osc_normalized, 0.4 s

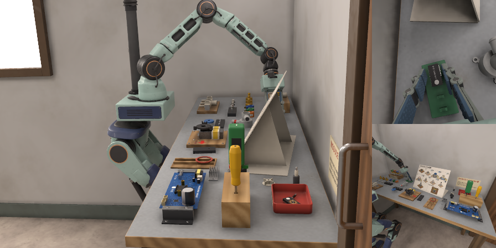R 588 -51 40, 10 -49 -87, -98 -20 1, 36. Base. Camera 506 -1939 556, -16 95 -28, 99 15 -5

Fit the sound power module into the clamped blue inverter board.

[-0.001, 0.000, -0.003, 0.000, 0.000, 0.000, 1.00, 0.000, 0.000, 0.000]
